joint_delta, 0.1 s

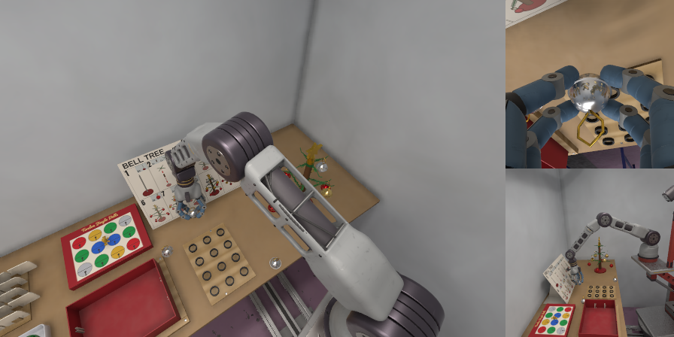R joints 0 61 77 12 53 116, 842 37 96, -18 17 -97, -57 -82 -3, 18, tips 19 -17 146, 18 18 145, -18 18 145, -18 -18 145. Torso joints 521. Base. Camera 359 223 939, 43 -46 -78, -73 -68 0

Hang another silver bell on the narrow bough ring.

R556479504500533441485t499505499i500494498m500492498r500507498 B500500500
